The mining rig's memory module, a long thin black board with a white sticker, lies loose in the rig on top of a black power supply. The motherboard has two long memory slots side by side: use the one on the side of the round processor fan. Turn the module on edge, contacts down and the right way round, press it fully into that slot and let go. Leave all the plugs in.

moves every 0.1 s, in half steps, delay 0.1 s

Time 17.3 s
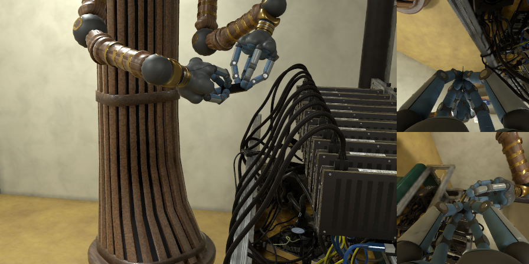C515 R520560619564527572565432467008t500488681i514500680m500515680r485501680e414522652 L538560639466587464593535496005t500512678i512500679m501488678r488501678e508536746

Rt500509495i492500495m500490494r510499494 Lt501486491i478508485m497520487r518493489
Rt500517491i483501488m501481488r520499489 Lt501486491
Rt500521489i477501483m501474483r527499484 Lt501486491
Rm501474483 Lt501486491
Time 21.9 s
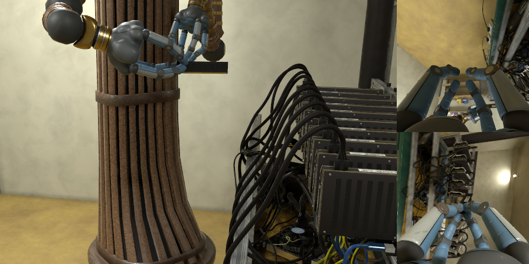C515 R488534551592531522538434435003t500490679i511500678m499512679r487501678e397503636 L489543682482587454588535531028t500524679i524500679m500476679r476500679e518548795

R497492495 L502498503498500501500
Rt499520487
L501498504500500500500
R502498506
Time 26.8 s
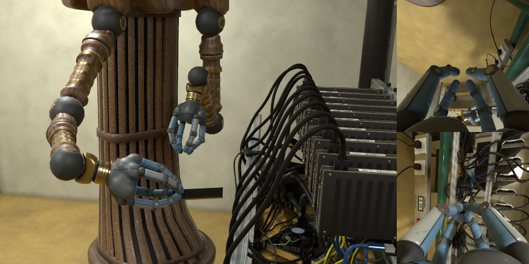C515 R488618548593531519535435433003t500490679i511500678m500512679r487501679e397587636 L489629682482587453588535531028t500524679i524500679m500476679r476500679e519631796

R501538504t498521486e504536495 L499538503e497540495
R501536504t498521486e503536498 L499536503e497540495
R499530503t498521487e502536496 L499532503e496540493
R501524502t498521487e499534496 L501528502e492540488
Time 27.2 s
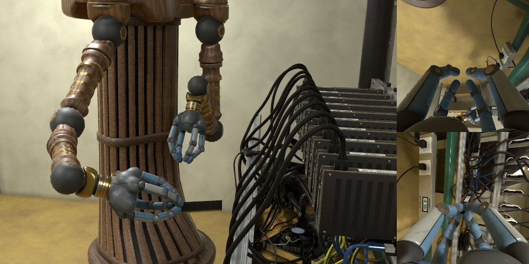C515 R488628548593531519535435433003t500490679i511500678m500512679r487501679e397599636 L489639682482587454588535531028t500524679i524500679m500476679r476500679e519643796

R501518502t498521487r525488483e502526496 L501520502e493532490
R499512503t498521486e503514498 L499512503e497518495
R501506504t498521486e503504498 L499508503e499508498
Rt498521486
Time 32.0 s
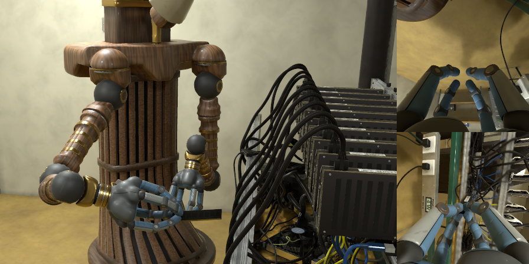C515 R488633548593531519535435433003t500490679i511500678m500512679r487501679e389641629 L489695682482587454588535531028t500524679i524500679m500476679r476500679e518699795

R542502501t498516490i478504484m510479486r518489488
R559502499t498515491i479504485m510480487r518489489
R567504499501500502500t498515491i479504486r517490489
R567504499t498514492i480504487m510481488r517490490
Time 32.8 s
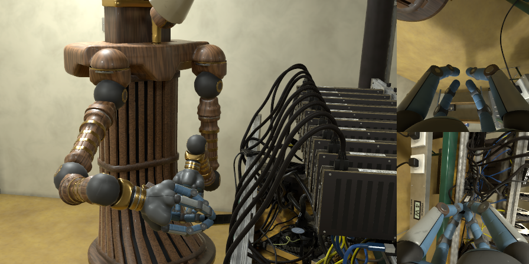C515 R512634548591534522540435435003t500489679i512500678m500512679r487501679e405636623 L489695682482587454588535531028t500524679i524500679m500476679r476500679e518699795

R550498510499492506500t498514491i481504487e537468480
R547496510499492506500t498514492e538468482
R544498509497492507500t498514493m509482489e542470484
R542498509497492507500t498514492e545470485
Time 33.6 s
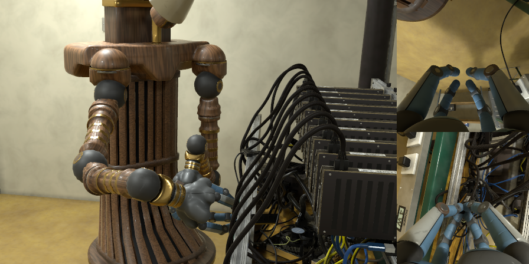C515 R531635551584543533554438443003t500490679i512500678m499512679r487502679e422622617 L489695682482587454588535531028t500524679i524500679m500476679r476500679e518699795

R527498504496494508500
R527498504498494508500
R528496503497494507500
R527498504496494508500
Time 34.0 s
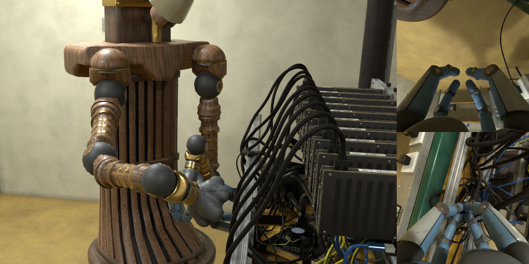C515 R537635552580548536560440447003t500490679i512500678m499512679r487502679e430615615 L489695682482587454588535531028t500524679i524500679m500476679r476500679e518699795

R522498505497494507500
R517496503498496504500
hold
hold
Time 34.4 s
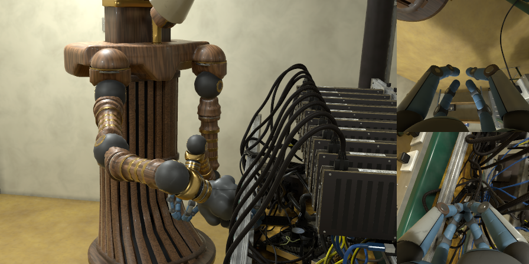C515 R541635552577552539564441451003t500490679i512500678m499512679r487502679e436610615 L489695682482587454588535531028t500524679i524500679m500476679r476500679e518699795

R501498504498500501500
hold
hold
hold
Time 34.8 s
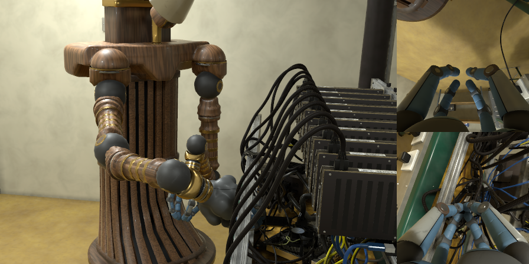C515 R541635552576552538565441451003t500490679i512500678m499512679r487502679e436610615 L489695682482587454588535531028t500524679i524500679m500476679r476500679e518699795

hold
R502498503501500502500t500512493i485500491m501483490r516498490
R504498502t500510494i488500493m501486492r514498492
R507498503502500503500t500509495i490500494m501488493r512498493
R505500504t500508496i491500495m501489494r510498494
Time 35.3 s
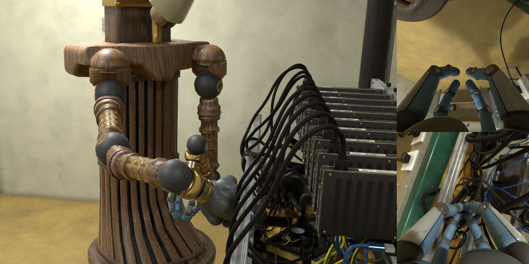C515 R542635552576553539565442451004t500490679i512500678m499512679r487502679e438608615 L489695682482587454588535531028t500524679i524500679m500476679r476500679e518699795

R505502504499500503500t500507496i492500496m501490495r509498495
R504504502499500503500i493500496m501491495
R504500502499500503500t500507496r508498496
Ri494500496m501492496
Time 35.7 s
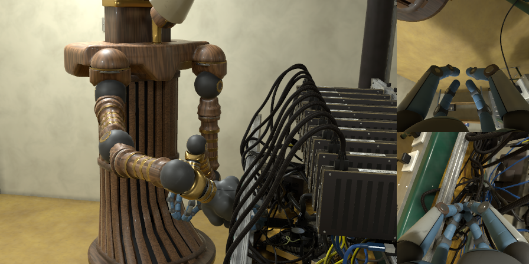C515 R543636551575554539566444450004t500489679i513500679m499513679r487502679e440607615 L489695682482587454588535531028t500524679i524500679m500476679r476500679e518699795

R501498502t500506497
R501500502
Ri494501497r507498496
Rm501493496
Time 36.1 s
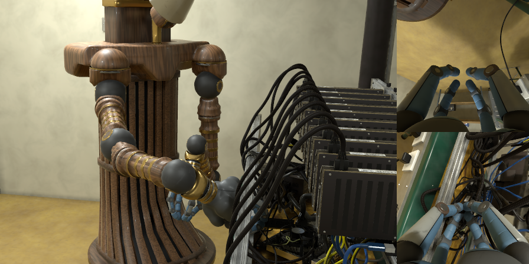C515 R543636551574554539567444451004t500489679i513499678m499513679r486502679e441606615 L489695682482587454588535531028t500524679i524500679m500476679r476500679e518699795

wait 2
R502498503498500501500
R503498501496500501500
R503498501496500501500r507498497
R503498498493500500500
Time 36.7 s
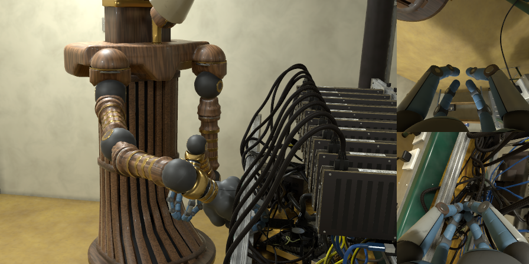C515 R543636551574555538567443452004t500489679i513499679m500513679r486502679e441606615 L489695682482587454588535531028t500524679i524500679m500476679r476500679e518699795

R505500497493500500500
R503500498493500500500
R503500498493500500500
R505500497494502499500
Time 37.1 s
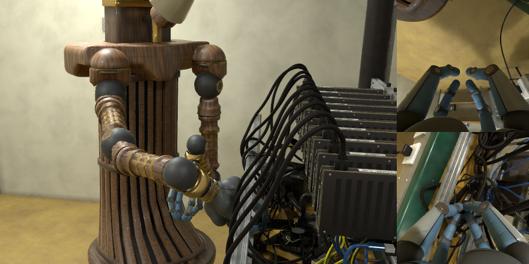C515 R544637549574557535567440455004t500489679i513499679m500513679r486502679e441606615 L489695682482587453588535531028t500524679i524500679m500476679r476500679e518699795

R505498497494502499500
hold
R502498503
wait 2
R501500502
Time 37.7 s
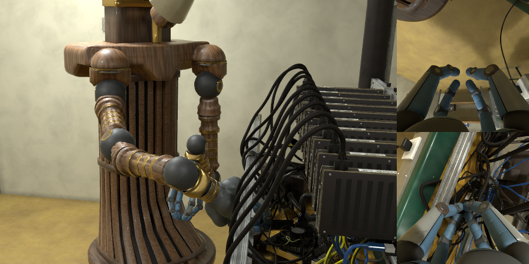C515 R545637548575557533566439456004t500489679i513499679m500513679r486502679e440606615 L489695682482587454588535531028t500524679i524500679m500476679r476500679e518699795

R503500501497500499500
R504498499494500499500
R506500498494500499500
R506500498494500499500
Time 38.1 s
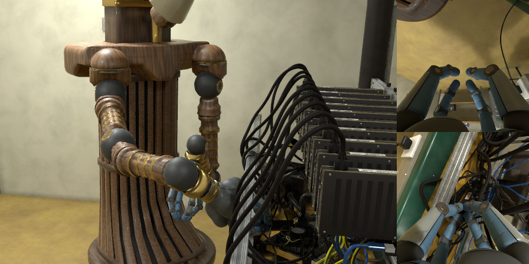C515 R545637547576557532565437458004t500489679i513499678m500513679r486502680e441606615 L489695682482587454588535531028t500524679i524500679m500476679r476500679e518699795

R506500498494500499500
R507502496494500499500
R507502496495500496500
R506502498495502496500
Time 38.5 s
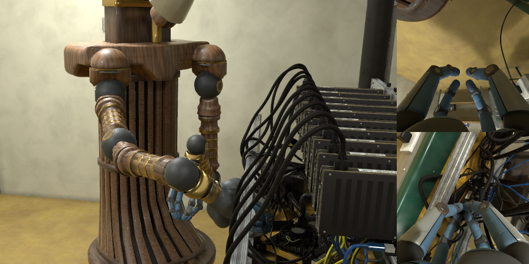C515 R546637546576557531565435461005t500489679i513499679m500513679r486502680e442606615 L489695682482587453588535531028t500524679i524500679m500476679r476500679e518699795

R506502498494502499500
R508502497494500499500
R511502498495500496500
R509502499495500496500
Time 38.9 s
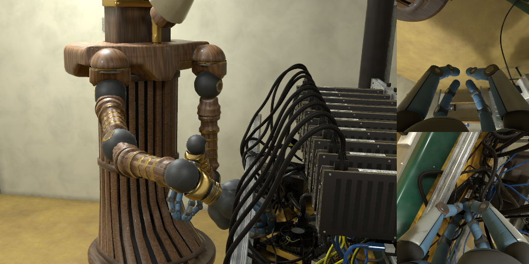C515 R548638545578555529563431464005t500489679i513499679m499514679r486502680e442607616 L489695682482587453588535531028t500524679i524500679m500476679r476500679e518699795

R509502499496500498500
hold
R508500502497502499500
hold
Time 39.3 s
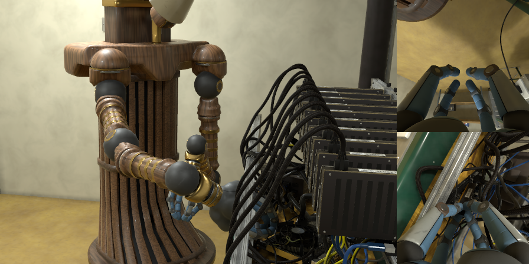C515 R549638544579554528561429466006t500489679i513498679m499514680r485503680e443607616 L489695682482587453588535531028t500524679i524500679m500476679r476500679e518699795

hold
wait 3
R505502504
hold
R504504507499500503500
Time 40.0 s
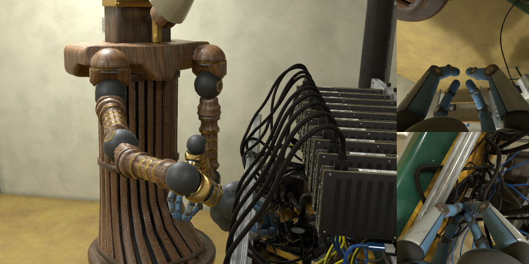C515 R549638544580554527561428466006t500489679i513498679m499514680r485503680e443607616 L489695682482587453588535531028t500524679i524500679m500476679r476500679e518699795

R503506505498500504500
R504506502496502505500
R502506503
R501506504499502503500
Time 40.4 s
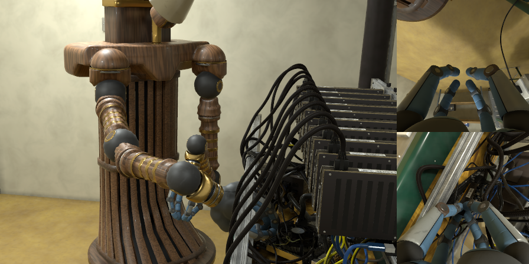C515 R549639544578556527562429467006t500489679i513498679m499514680r485503680e442607616 L489695682482587453588535531028t500524679i524500679m500476679r476500679e518699795

R501506504499502503500
hold
R503502505499500503500
hold
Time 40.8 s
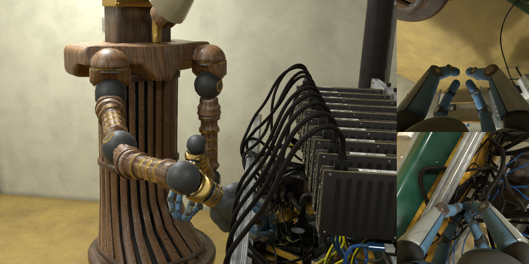C515 R549639544578557526562429467005t500489679i513498679m499514680r485503680e442608616 L489695682482587454588535531028t500524679i524500679m500476679r476500679e518699795

R502502503499502503500
hold
hold
hold
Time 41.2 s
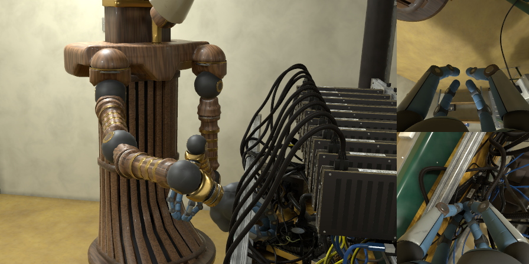C515 R548640544578557526563430467005t500489679i513498679m499514680r485503680e442608616 L489695682482587453588535531028t500524679i524500679m500476679r476500679e518699795

R502504503
R502506503
R502506503
hold
R503504505
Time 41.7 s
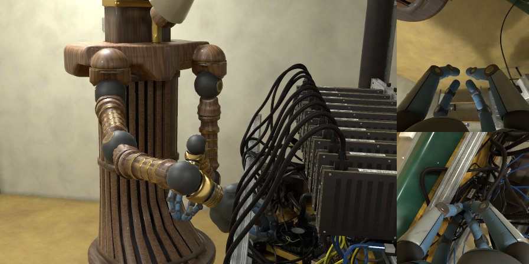C515 R548640544578557526563430467005t500489679i513498679m499514680r485503680e442608616 L489695682482587453588535531028t500524679i524500679m500476679r476500679e518699795

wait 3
Rt500505497i494502497m501492496
Rt500503498i496502498m501495497r506497497
R502502503t500497499i501502500m501500499r501497498
Rt500496499i502502500m501501499r500498498
R502500503t500496499r500497498
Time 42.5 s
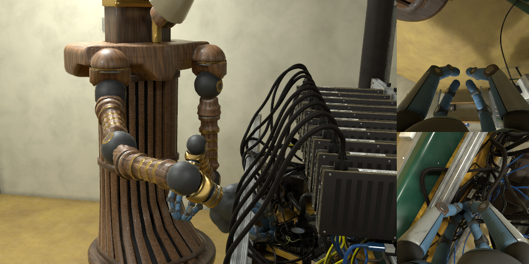C515 R548640544578557526563430467007t500488679i514498679m499514679r485502680e441609616 L489695682482587454588535531028t500524679i524500679m500476679r476500679e518699795

Rt500496501m500501500
Rt500495501i503503501m500502500r500497499
R501502504t500495502m499502500
Rt500494502i504502501m498503500r499498500
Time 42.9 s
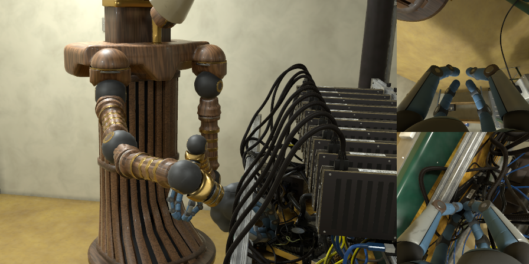C515 R549640544577558526563430467010t500486678i515499679m501515679r483500679e442608616 L490695682482587453588535531028t500524679i524500679m500476679r476500679e518699795

Rt500494502i503501500
hold
Rt500495502i502500500m498502501
Rt500495502r501500500
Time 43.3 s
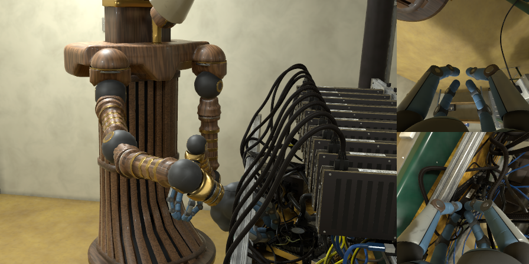C515 R549640544577558526564430467015t500483678i518501679m500518678r482499679e442608616 L489695682482587453588535531028t500524679i524500679m500476679r476500679e518699795

Rr501501500
R501504504500500500500i501499501
hold
hold
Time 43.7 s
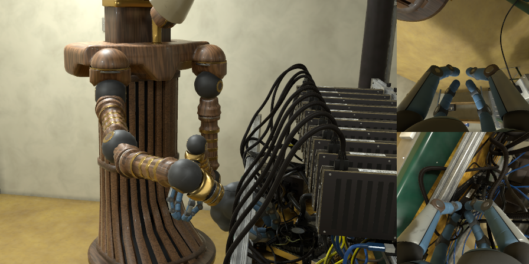C515 R549640544577558526564430467016t500482679i519501679m500518679r483500679e442607616 L489695682482587453588535531028t500524679i524500679m500476679r476500679e518699795

Ri500499500m499500500
R502504506t500496502
Ri499499500
R503504508
hold
R503504508
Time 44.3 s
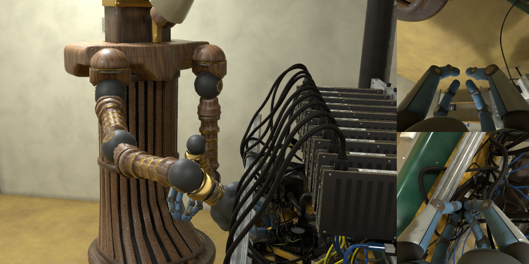C515 R549639544577558526564430467016t500482679i517499679m500518679r483500679e442608616 L489695682482587454588535531028t500524679i524500679m500476679r476500679e518699795

hold
Rt500497502i500501500
Rm499499501
hold
R503504505502502499500
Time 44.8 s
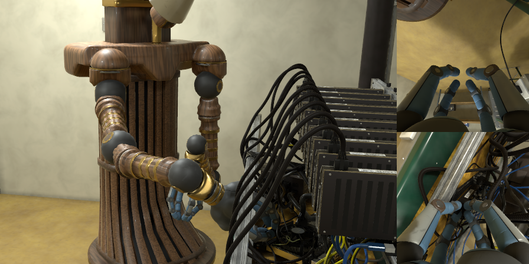C515 R549640545577558526564430467016t500482679i517500679m500517680r483500679e441608616 L489695682482587453588535531028t500524679i524500679m500476679r476500679e518699795

R503500505506504498500i501500500m499500500
R503498505511506498500
R502494503515508497500t500498500m499501499
R499488503519510497500t500502499m499499499
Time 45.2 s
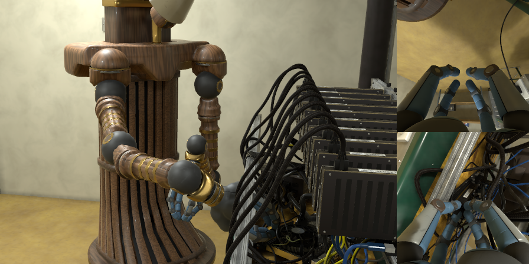C515 R549639545579555527561432459017t500480680i517500679m500516679r483500679e442609616 L490695682482587454588535531028t500524679i524500679m500476679r476500679e518699795

R501486504521512496500t500504499i498500500r501500500
R501488504521512496500t500505499i497500500m500498501r503500500e496502501
R501490504515508497500t500506499i495501500m500497501r505500500
R499492503506504498500t500517490i478501486m500479487r523500486
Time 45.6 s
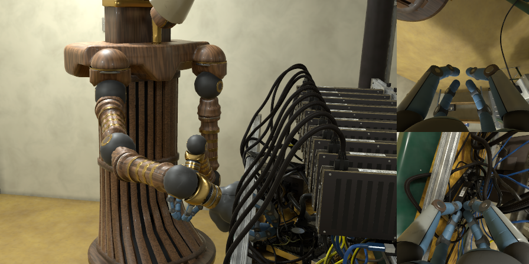C515 R549637545582550528556437446012t500484680i515499679m500515679r484500680e440610616 L489695682482587454588535531028t500524679i524500679m500476679r476500679e518699795

Rt500532478i459501466m500459466r543499465
Rt500540466i450501449m500450448r554498445
R501498504t500538468i453501452m500452451r552497447
R502500503t500536470i455501455m500454454r550497450
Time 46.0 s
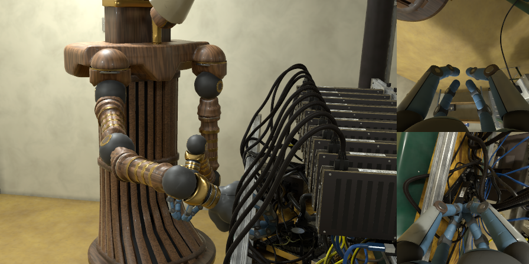C515 R549637545583549528556438445000t500489677i508499675m500508675r489503677e440610616 L489695682482587454588535531028t500524679i524500679m500476679r476500679e518699794

R502502503499502503500t500533473i458501461m500458460r547497456
R502502503t500496502i504501504m500504504r500497502
R502502503i502501504m500501504r503497502
R503502505i500501503r499497501
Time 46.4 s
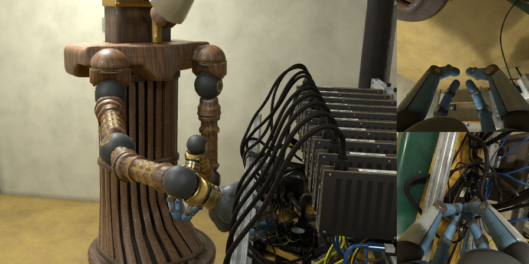C515 R549637545582550528556439444006t500485679i511499678m500511679r486502681e440610616 L489695682482587454588535531028t500524679i524500679m500476679r476500679e518699794

R504500507i496501500m500495500r501498498
Ri493501500m500492501
R504500507i492502501m500492500
R504500507i490502499m500491498
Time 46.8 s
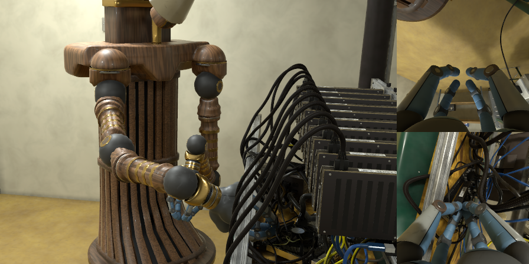C515 R550638545582550527556438444006t500484679i511498683m500510683r485501680e440611616 L489695682482587454588535531028t500524679i524500679m500476679r476500679e518699794

R504498507t500515491i475502482m500473483r522499487
R503498508t500530479i455502458m501451460r543499467
Rt500541466i444503433m502438434r555500444
Ri444503437m501440436
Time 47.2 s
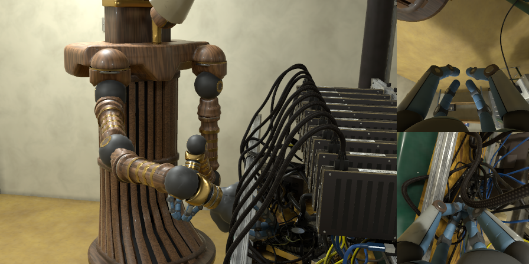C515 R550638545582550528556439444000t500487677i508497680m499506682r488501678e439611616 L489695682482587454588535531028t500524679i524500679m500476679r476500679e518699795

R502500503498500501500t500497501i494503499m501496498r499499500
R502498503t500502499i490503495m501489495r507499497
R502498503500500500500i488503493m501488494r508499496
Rt500506497i485502491m501485492r511499494
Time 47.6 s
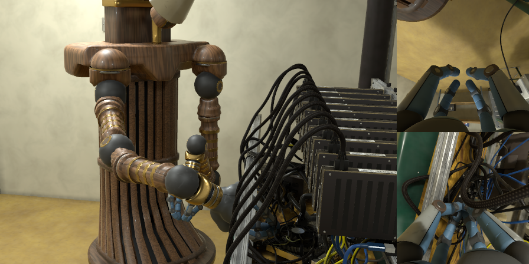C515 R550638545582550528556439445003t500485678i509498682m499508683r486501679e440611616 L489695682482587454588535531028t500524679i524500679m500476679r476500679e518699794

Ri484502491m501483491r513499493
Rt500507496i483503490m501482490r514499492
Rt500508496i482503489m501481490r515499492
Rt500509495i480503488m501480488r516499491
R502500506i479503488m501479488r517499491
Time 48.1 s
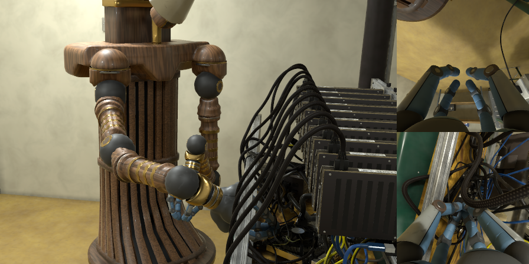C515 R550638545582550528556439445002t500486678i509497681m499507682r486501679e440611616 L489695682482587454588535531028t500524679i524500679m500476679r476500679e518699794

R501502504t500510495i478503487m501478487r518499490
R501502504i479503487r517499490
R501502504t500507496i482503489m501482490r514499492
R501504504t500506497i485503492m501485492r511499494
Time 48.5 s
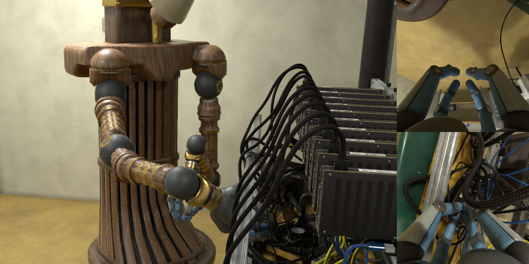C515 R550639545582550528556438445001t500486678i509497681m499507682r487501679e440611616 L489695682482587454588535531028t500524679i524500679m500476679r476500679e518699794

R502504503498500501500t500505498i486503493m501487493r510499495
R502504503t500504498i488503494m501488494r508499496
R501504504499500503500t500503498m501489494
R501504504498500504500i489502495m501489495r507499497
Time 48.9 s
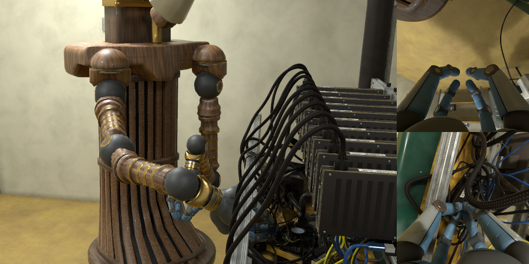C515 R550640545582551527557438445003t500486678i510498682m499508683r486501679e440611616 L489695682482587454588535531028t500524679i524500679m500476679r476500679e518699794

R501504504t500503499
R501504504497500502500m501489495r507499497
R501502504t500502499i490502495
R499504503
